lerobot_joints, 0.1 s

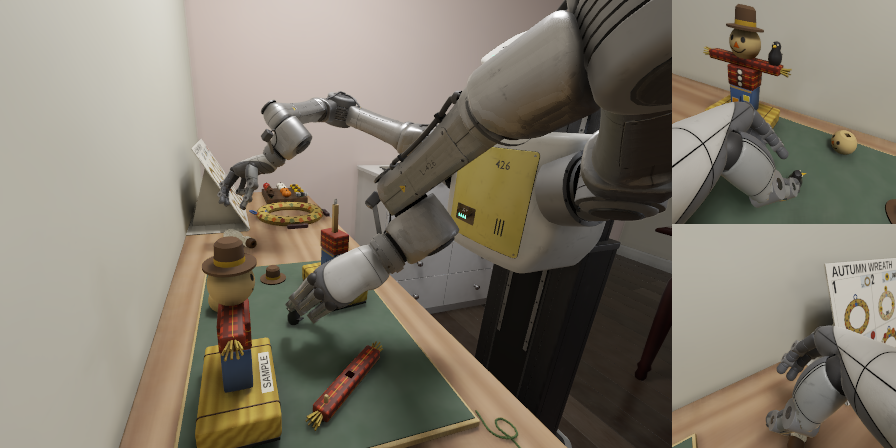R joints 92 82 -85 112 -120 66 -59, 656 -306 938, 39 33 -86, 64 -76 0, 50, tips 13 18 134, 26 84 136, 7 83 136, -11 43 71. L joints 108 55 -110 134 -148 69 -6, 561 95 867, 39 -57 -72, -83 -56 0, 16, tips 15 -28 134, 16 -73 135, 7 -47 80, -11 -44 72. Torso joints 565. Base. Camera 665 553 1156, -31 -90 -31, -95 31 3
{"right_j1.pos": 92.4, "right_j2.pos": 81.9, "right_j3.pos": -85.2, "right_j4.pos": 111.8, "right_j5.pos": -120.3, "right_j6.pos": 65.8, "right_j7.pos": -59.3, "right_grip.pos": 48, "right_thumb_x.pos": 13.2, "right_thumb_y.pos": 17.8, "right_thumb_z.pos": 134.4, "right_index_x.pos": 25.5, "right_index_y.pos": 83.7, "right_index_z.pos": 135.6, "right_middle_x.pos": 7.0, "right_middle_y.pos": 83.5, "right_middle_z.pos": 135.6, "right_ring_x.pos": -11.0, "right_ring_y.pos": 43.5, "right_ring_z.pos": 71.4, "left_j1.pos": 108.4, "left_j2.pos": 55.3, "left_j3.pos": -109.7, "left_j4.pos": 134.5, "left_j5.pos": -147.5, "left_j6.pos": 68.6, "left_j7.pos": -6.5, "left_grip.pos": 16, "left_thumb_x.pos": 14.8, "left_thumb_y.pos": -27.6, "left_thumb_z.pos": 134.4, "left_index_x.pos": 16.2, "left_index_y.pos": -73.3, "left_index_z.pos": 135.4, "left_middle_x.pos": 7.0, "left_middle_y.pos": -47.1, "left_middle_z.pos": 80.4, "left_ring_x.pos": -11.0, "left_ring_y.pos": -43.6, "left_ring_z.pos": 71.6, "t1.pos": 564.7, "forward.pos": 0.0, "left.pos": 0.0, "turn_left.pos": 0.0}

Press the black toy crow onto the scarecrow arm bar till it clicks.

{"right_j1.pos": 92.4, "right_j2.pos": 81.9, "right_j3.pos": -85.2, "right_j4.pos": 111.9, "right_j5.pos": -120.2, "right_j6.pos": 65.8, "right_j7.pos": -59.4, "right_grip.pos": 48, "right_thumb_x.pos": 13.0, "right_thumb_y.pos": 18.0, "right_thumb_z.pos": 134.4, "right_index_x.pos": 25.5, "right_index_y.pos": 83.8, "right_index_z.pos": 135.6, "right_middle_x.pos": 7.0, "right_middle_y.pos": 83.4, "right_middle_z.pos": 135.6, "right_ring_x.pos": -10.5, "right_ring_y.pos": 43.5, "right_ring_z.pos": 71.5, "left_j1.pos": 106.2, "left_j2.pos": 52.1, "left_j3.pos": -109.9, "left_j4.pos": 132.7, "left_j5.pos": -149.6, "left_j6.pos": 69.9, "left_j7.pos": -4.9, "left_grip.pos": 15, "left_thumb_x.pos": 14.9, "left_thumb_y.pos": -29.2, "left_thumb_z.pos": 134.4, "left_index_x.pos": 16.1, "left_index_y.pos": -72.5, "left_index_z.pos": 135.4, "left_middle_x.pos": 6.4, "left_middle_y.pos": -47.3, "left_middle_z.pos": 79.9, "left_ring_x.pos": -11.0, "left_ring_y.pos": -43.7, "left_ring_z.pos": 71.6, "t1.pos": 564.2, "forward.pos": 0.2, "left.pos": 0.1, "turn_left.pos": 0.0}
